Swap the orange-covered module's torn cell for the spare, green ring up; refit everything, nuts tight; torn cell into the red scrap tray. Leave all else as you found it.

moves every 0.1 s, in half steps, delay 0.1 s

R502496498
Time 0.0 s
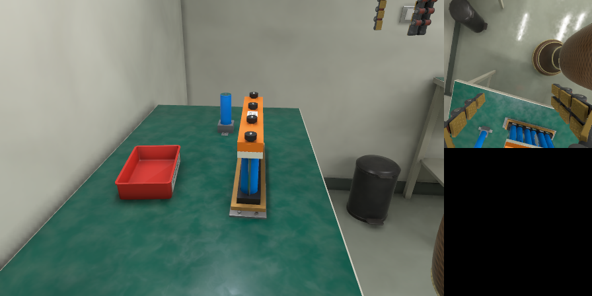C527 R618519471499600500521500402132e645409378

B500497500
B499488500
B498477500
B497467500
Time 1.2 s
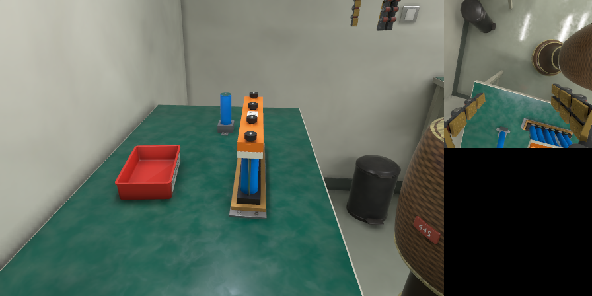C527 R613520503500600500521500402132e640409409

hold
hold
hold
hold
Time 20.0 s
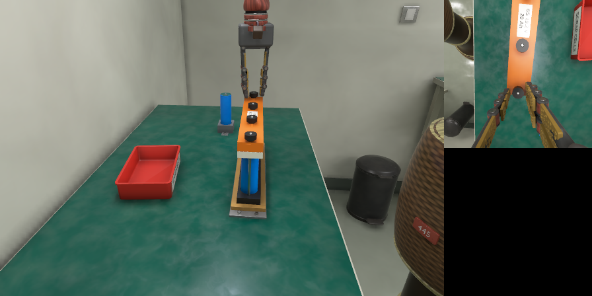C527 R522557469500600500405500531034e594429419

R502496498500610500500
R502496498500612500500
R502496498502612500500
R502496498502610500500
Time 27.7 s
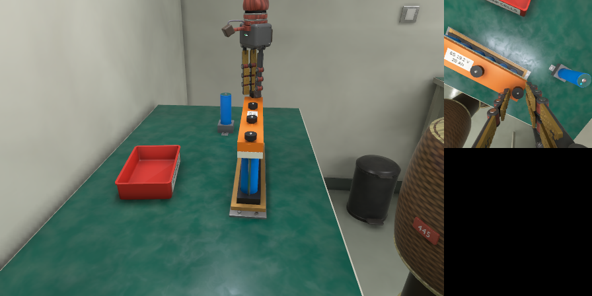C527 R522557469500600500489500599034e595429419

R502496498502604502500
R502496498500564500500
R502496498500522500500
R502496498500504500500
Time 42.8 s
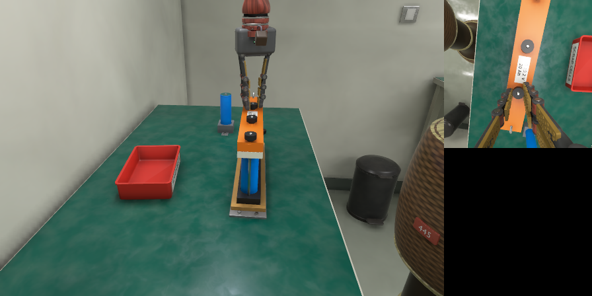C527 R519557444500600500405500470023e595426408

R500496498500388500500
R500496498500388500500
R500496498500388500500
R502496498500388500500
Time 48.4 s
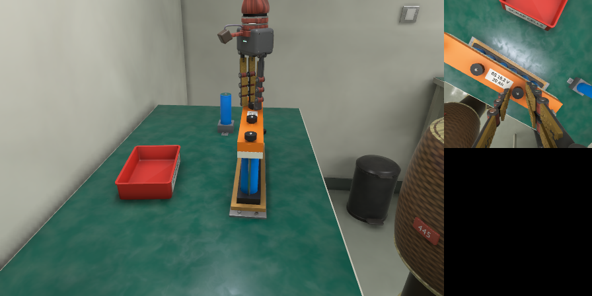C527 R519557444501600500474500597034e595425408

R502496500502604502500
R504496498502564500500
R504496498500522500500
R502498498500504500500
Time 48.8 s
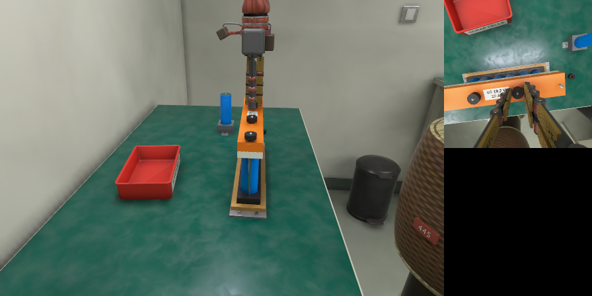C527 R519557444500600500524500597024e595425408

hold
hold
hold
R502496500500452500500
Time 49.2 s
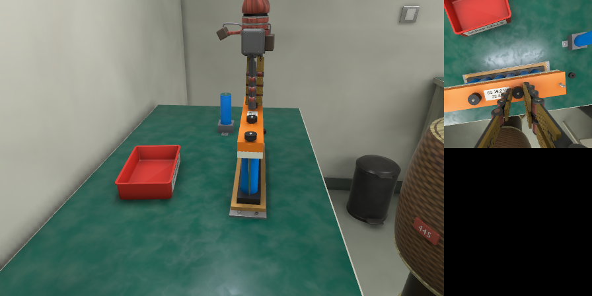C527 R519557444500600500520500598023e595425408

R502496500500406500500
R502496500500390500500
R502496500500388500500
R502496500498388500500
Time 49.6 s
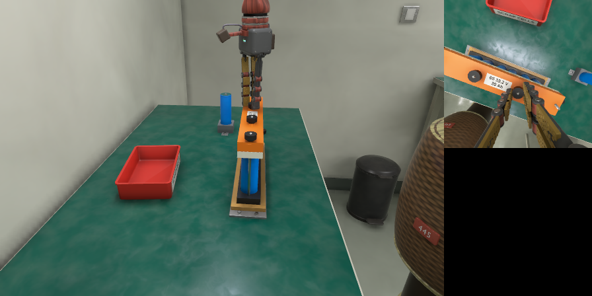C527 R519557444500600500442500582023e595425408

R502496500498388500500
R502496498498386500500
R502496498500386500500
R502496498500388500500
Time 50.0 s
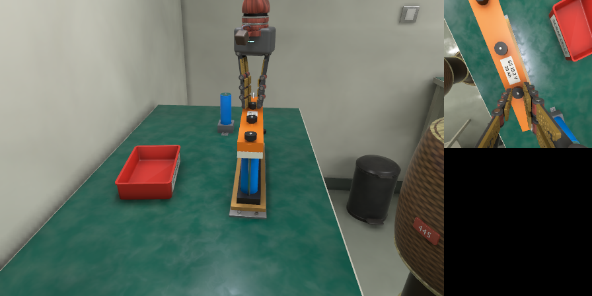C527 R519557444500600500402500521023e595425408

R502496498498390500500
R502496498498388500500
R502496498500388500500
R502496498500390500500
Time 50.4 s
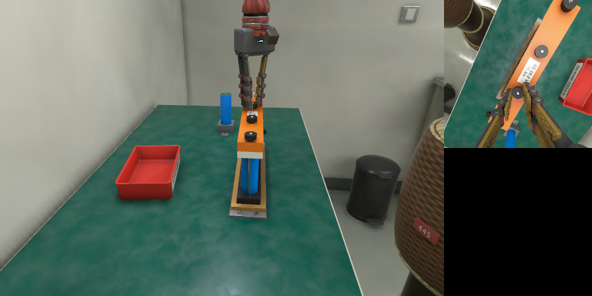C527 R519557444500600500419500442023e595425408

R502496498500390500500
R502496498500388500500
R502496498500388500500
R502496498500388500500
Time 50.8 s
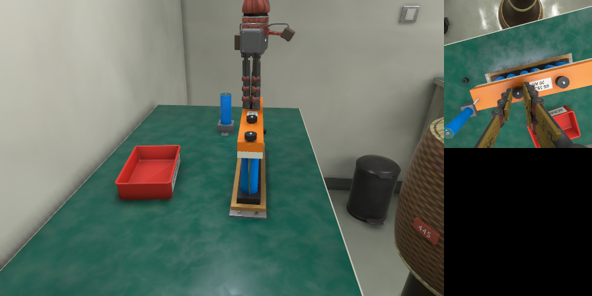C527 R519557444500600500489500401023e596425408

R502496498500390500500
R502496500500390500500
R502496500500388498500
R502496500500388498500
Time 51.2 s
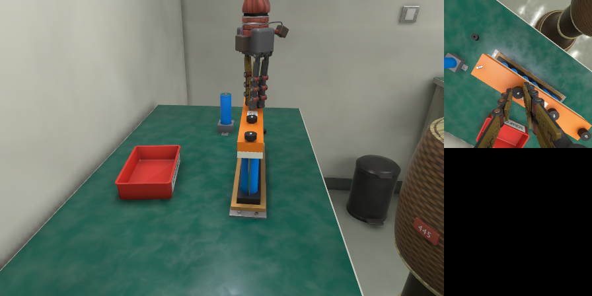C527 R519557444500600500566500425023e595425408

R502496500498390500500
R504496500498390500500
R502496500500388500500
R502496500500388500500
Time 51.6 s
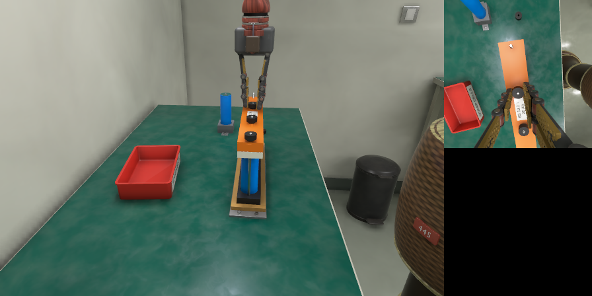C527 R519557444500600500600500510023e595425408

R502496500500388500500
R502496500500390500500
R502496500500398500511
R502496500500434500500
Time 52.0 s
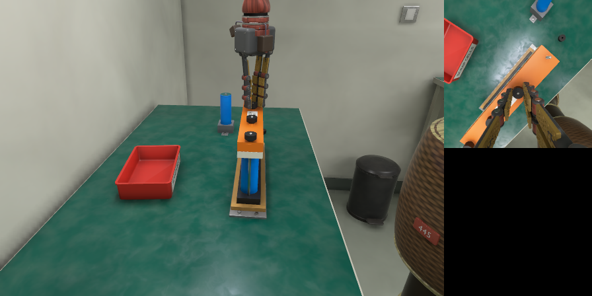C527 R519557444500600500565500576023e595425408

Re486498505
hold
hold
hold
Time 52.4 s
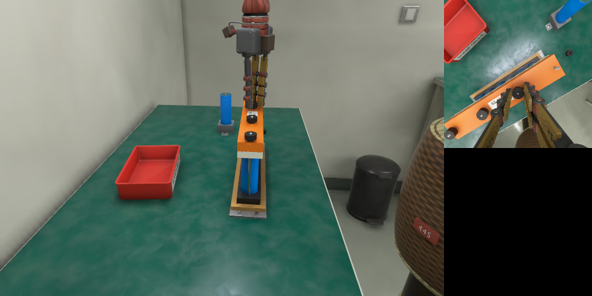C527 R519557445500600500562500579034e595425408

hold
R504496496500500500500
hold
hold
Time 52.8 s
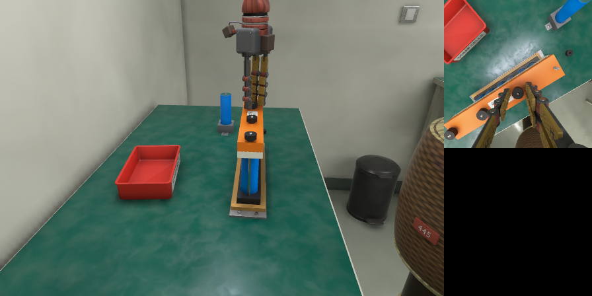C527 R519557444500600500562500579034e595425408

hold
R502498500500546500500
R502498498500594500500
R504496498502610500500
R504496498502610500500
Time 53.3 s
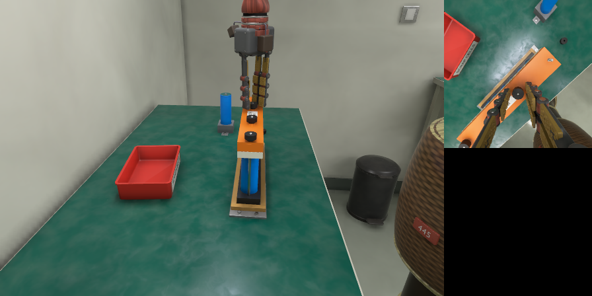C527 R519557444500600500590500544034e595425408

R502496498502612500500
R502496498500612500500
R502496498500610500500
R504498500502610500500
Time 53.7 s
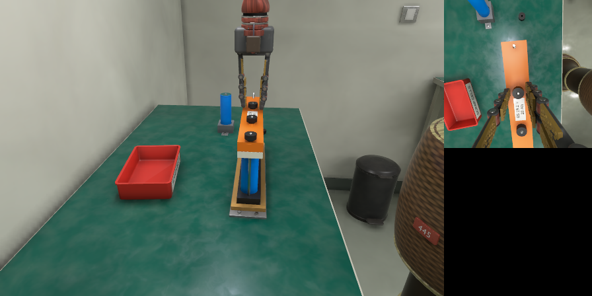C527 R519557444500600500593500463034e595425408

R504498498502610500500
R502496498502612500500
R502496498500612500500
R502496498500610502500
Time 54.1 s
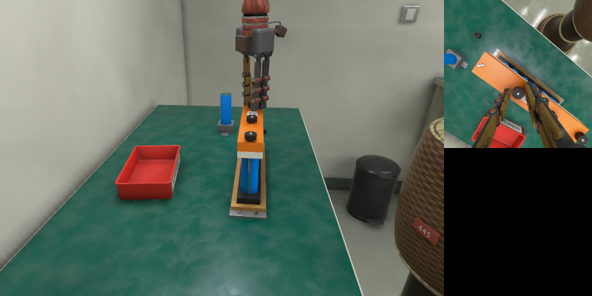C527 R519557444500600500525500403034e595425408

R502496498502610500500
R502496498502612500500
R502496498500612500500
R504496498500610500500
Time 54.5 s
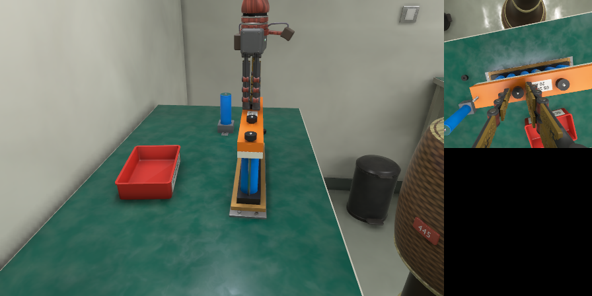C527 R519557444500600500445500417034e595425408

R504496500502610500500
R502496498502610500500
R502496498502612502500
R502496498500612502500
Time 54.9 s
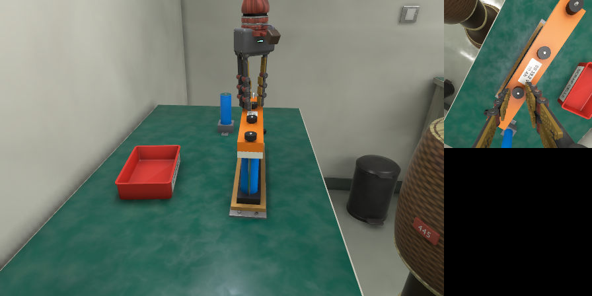C527 R519557444500600500403500474034e595425408

R504496498500610500500
R502496498500610500500
R502496498502610500500
R502496498502612500500
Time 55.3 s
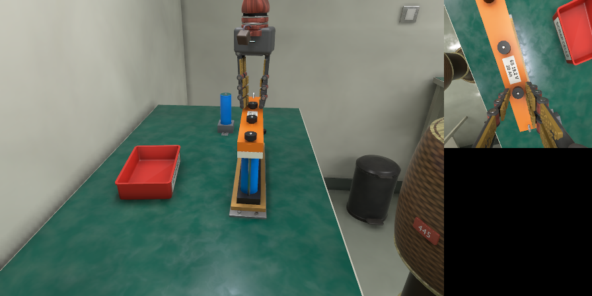C527 R519557444500600500422500563034e595425408

R502496498502612502500
R502496498502610502480
R504496498500610500500
R504496498500604500500
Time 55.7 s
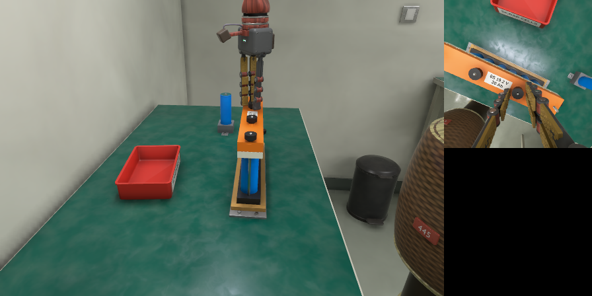C527 R519557444500600500495500600034e595425408

R502498500500564500500
R502496498500522500500
R502496498
R502496500502500500500
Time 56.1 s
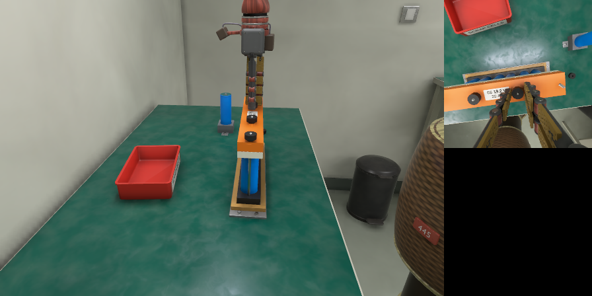C527 R519557444500600499524501597024e595425408

Re492496502
hold
hold
R502494500500454500500
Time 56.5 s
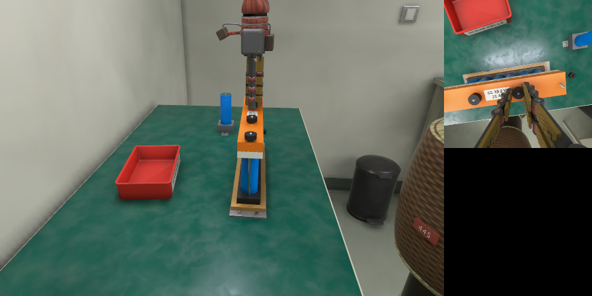C527 R519557444500600500524500597023e595425408

R502494500500406500500
R502494500500388502500
R502494500500388502500
R502494500498388500500
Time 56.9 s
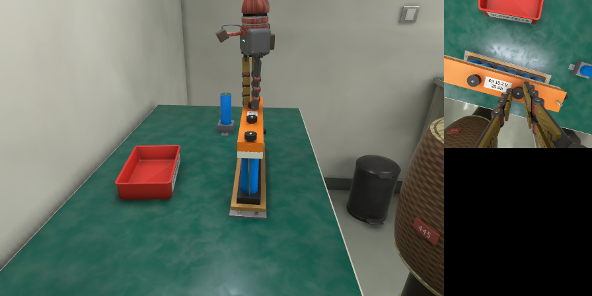C527 R519557444500600500461500592023e595425408

R502494500498386500500
R502494500498386500500
R502494500500388500500
R500494500500388500500
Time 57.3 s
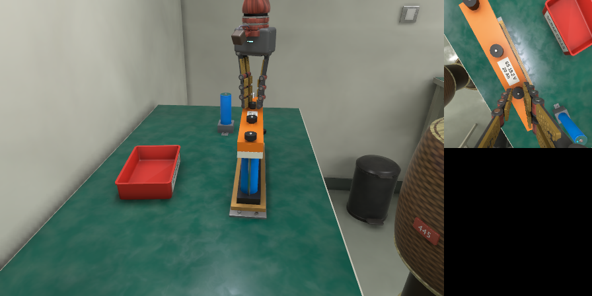C527 R519557444500600500403500522023e595425408

R500494500500386500500
R500494500500388500500
R500494498500388500500
R500494498498388500500
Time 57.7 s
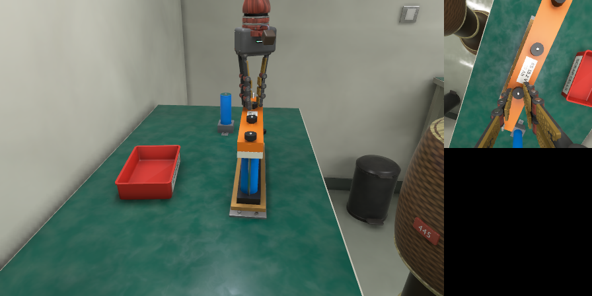C527 R519557444500600500413500451023e595425408

R502494498498388500500
R502494498500388500500
R502494498500388500500
R502494498500388500500
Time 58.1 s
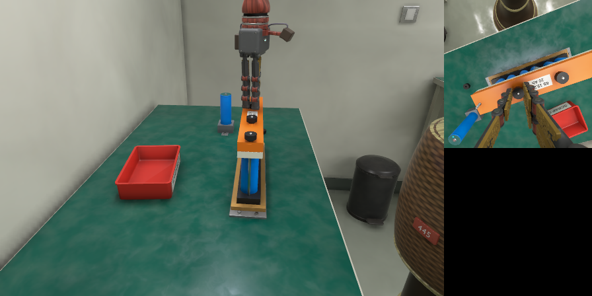C527 R519557444500600500488500401023e595425408

R502494498500388500500
R502494498498388500500
R502494498498388500500
R502494498500390500500
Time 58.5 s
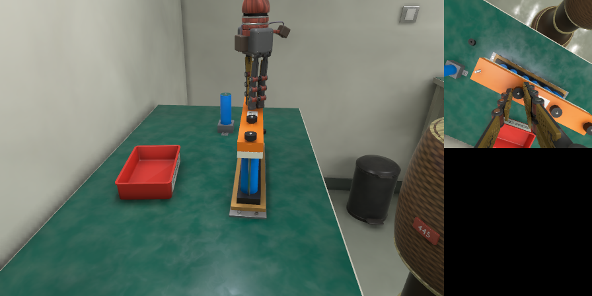C527 R519557444500600500566500425023e595425408

R502494498500390500500
R504494498498388498500
R504494498498388498500
R504494498500390500500
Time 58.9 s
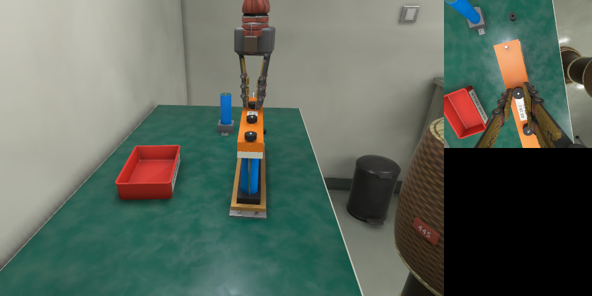C527 R519557444500600500599500489023e595425408

R504494498500390500500
R504494498500388500500
R504494500500396500511
R504496500500436500500
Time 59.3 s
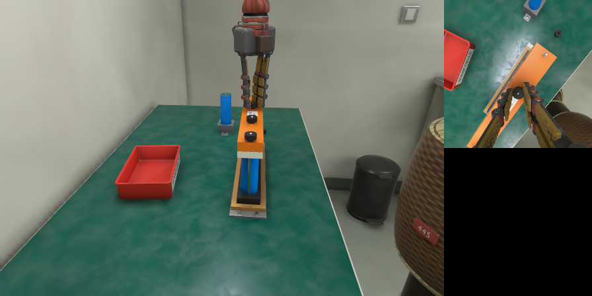C527 R519557444500600500569500572023e596425408

R502496500500476500500
hold
R502496498
hold
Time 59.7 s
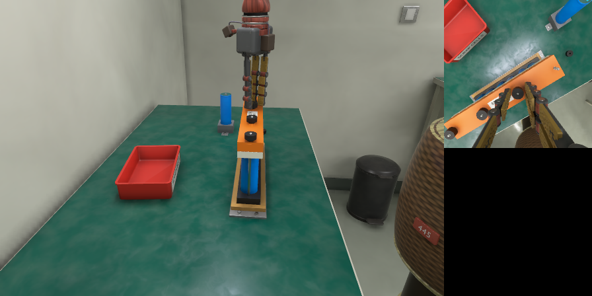C527 R519557444500600500561500579034e595425408

hold
hold
hold
R504496498500548500500
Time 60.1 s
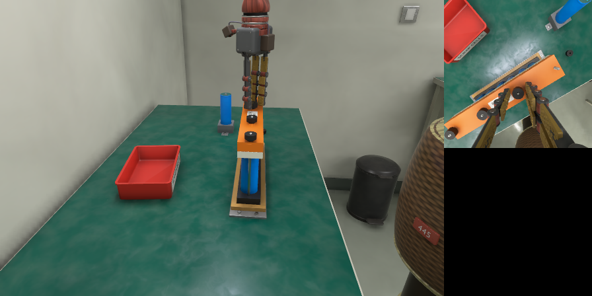C527 R519557444500600500561500579034e595425408

R504496498500594500500
R502496498502610500500
R502498498502610500500
R502498498500610500500
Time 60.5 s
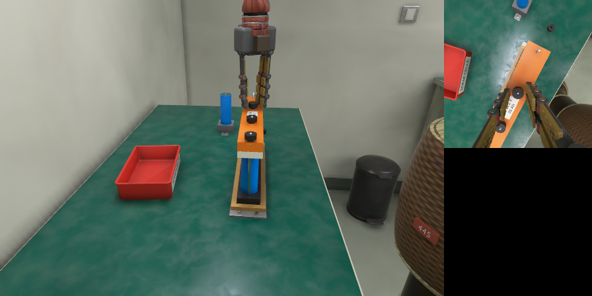C527 R519557444500600500600500505034e595425408

R502496500500612500500
R502496500502612500500
R502496498502610500500
R504496496500610500500
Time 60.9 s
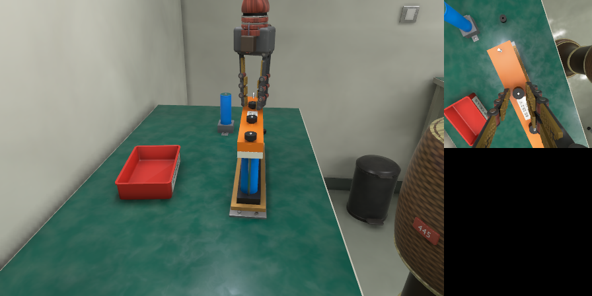C527 R519557444500600500577500437034e595425408

R504496498500612500500
R502496500502612500500
R502496500502610500500
R502496498502610500500
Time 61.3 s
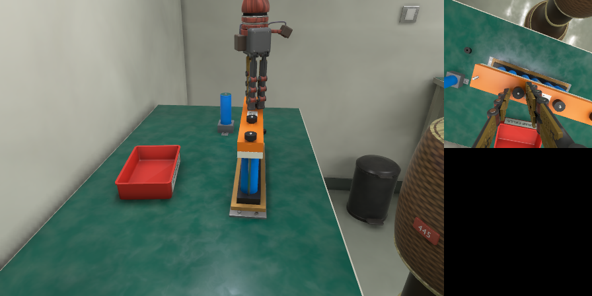C527 R519557444500600500494500400034e595425408

R502496498500610500500
R502496498500610502500
R504496498502612502500
R504496498502612500500
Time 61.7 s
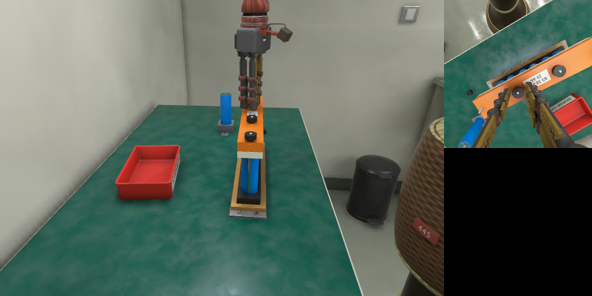C527 R519557444500600500429500430034e596425408

R502496498500610500500
R502498498500610500500
R502498498500612500500
R504496498502612500500
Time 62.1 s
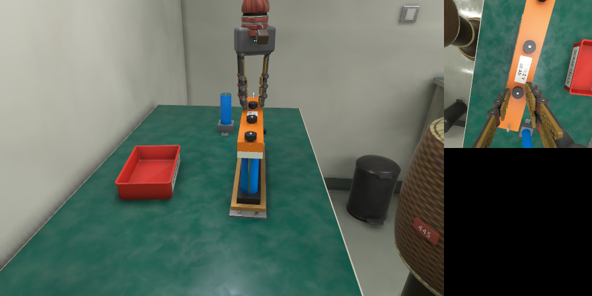C527 R519557444500600500400500506034e595425408

R504494498502610500500
R502496498502610502500
R502498498500612502500
R504498498500612500500
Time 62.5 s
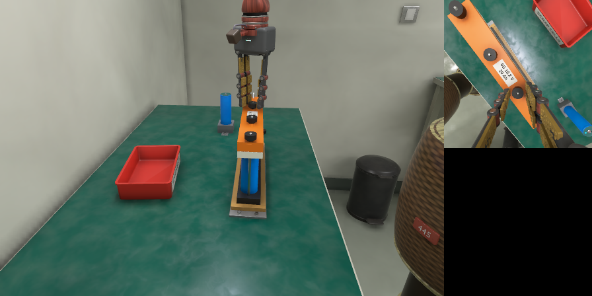C527 R519557444500600500446500584034e596425408

R502496498500610500480
R502496498502610500500
R502496498502604500500
R502496498500564500500
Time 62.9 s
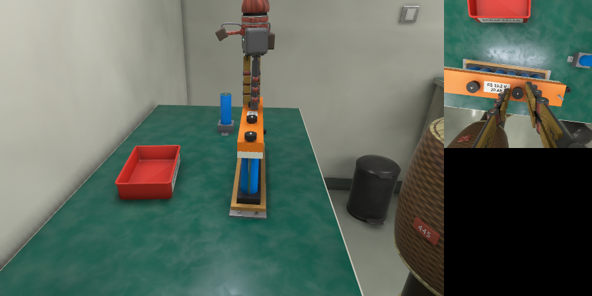C527 R519557444500600500520500598033e595425408

R502496498500522500500
Re490494502
hold
hold
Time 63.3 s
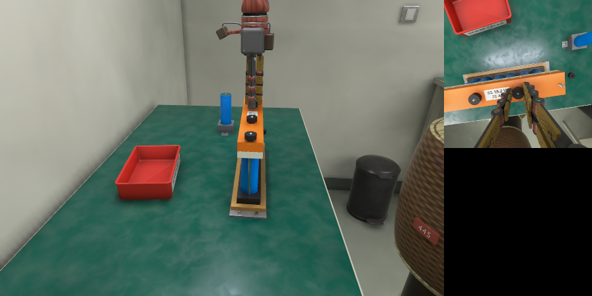C527 R519557444500600500524500597023e595425408

hold
R504496498500454500500
R504496498500408500500
R504496498500390500500
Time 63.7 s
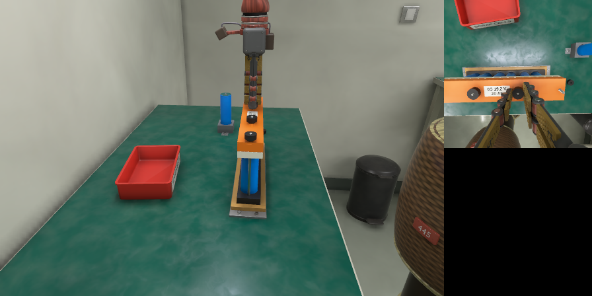C527 R519557444500600500490500600023e595425408

R504496498500388500500
R504496498498388500500
R504496500498390500500
R504496500498390500500
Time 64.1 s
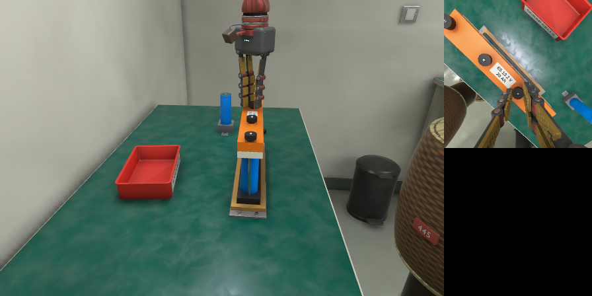C527 R519557444500600500414500551023e595425408

R502496500498388500500
R502496500498388500500
R502496500500390500500
R502496500500390500500
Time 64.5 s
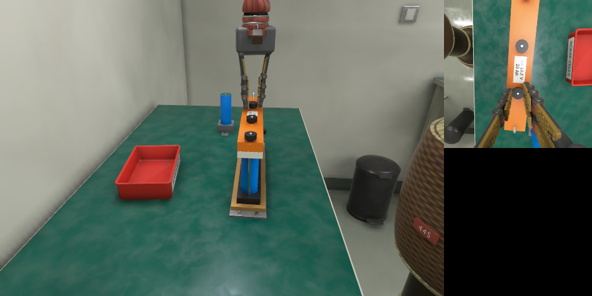C527 R519557444500600500405500470023e596425408

R502496500500388498500
R502496500500388500500
R502496500500390500500
R502496500500390500500
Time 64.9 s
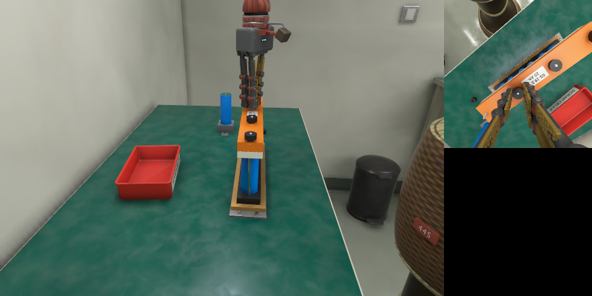C527 R519557444500600500458500409023e596425408

R502496500500388500500
R500496500500388500500
R500496498500390500500
R500496498500390500500
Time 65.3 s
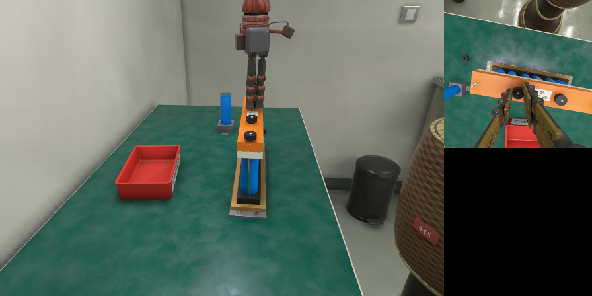C527 R519557444500600500530500405023e595425408

R500496498500388500500
R502496498500388500500
R502496498500388500500
R502496498500390500500
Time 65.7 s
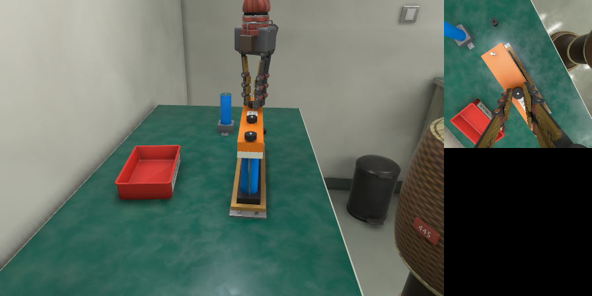C527 R519557444500600500591500459023e596425408

R502496498500390500500
R502496498498388498500
R502496498498388498500
R502496498500390500500
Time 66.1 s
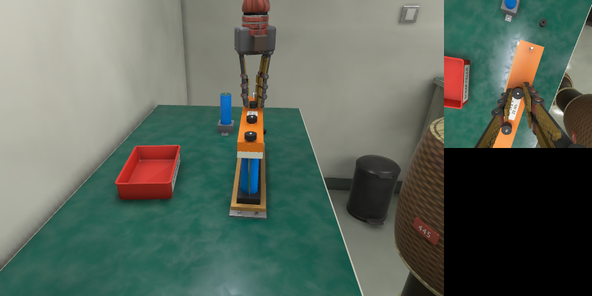C527 R519556444500600500587500549023e595425408

R502496498500396500511
R502496498500434500500
hold
hold
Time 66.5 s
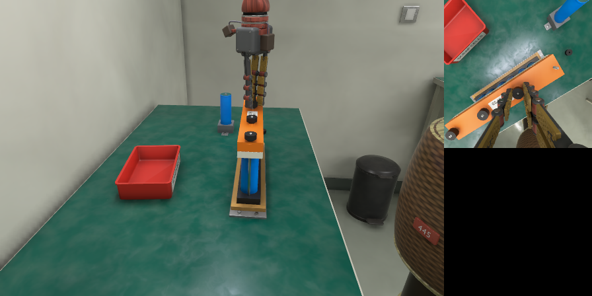C527 R519556444500600500562500579025e595425408

hold
R504496498500500500500
hold
hold
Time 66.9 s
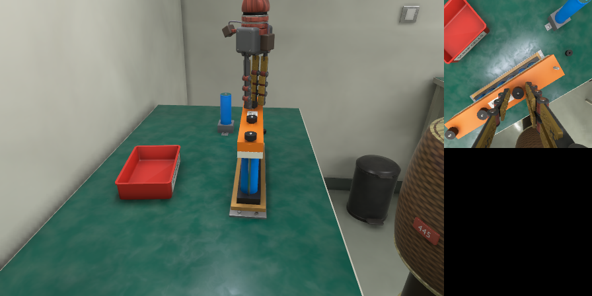C527 R519556444500600500562500579034e596425408

hold
R502498498500546500500
R502498498500592500500
R502496498502610500500
R502496498502610500500
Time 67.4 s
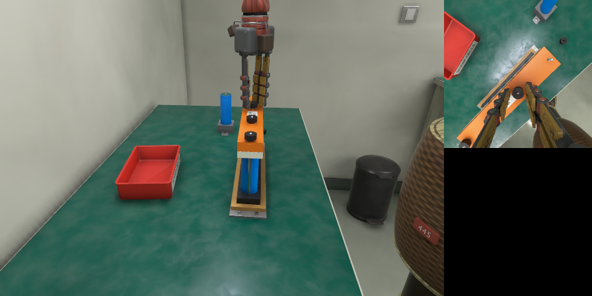C527 R519557444500600500589500545034e595425408

R502496498502610500500
R504496498500610500500
R502496498500610502500
R502496500502610502500
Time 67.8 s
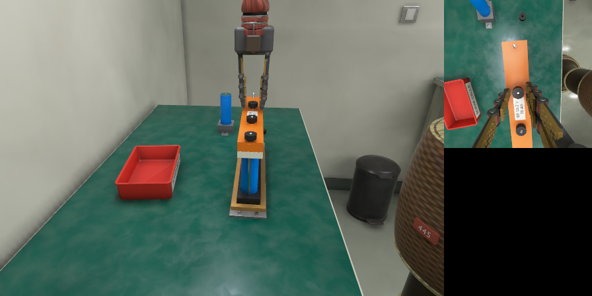C527 R519557444500600500589500455034e596425408

R502496498502610500500
R502496498500610500480
R502498498500612500500
R504496500500604500500
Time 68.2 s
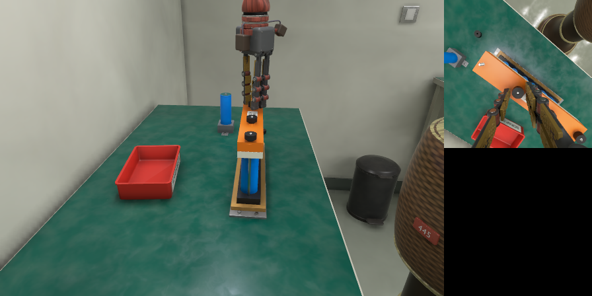C527 R519556444500600500537500407034e595425408

R504496498500564500500
R502496498500522500500
Re490496502
hold
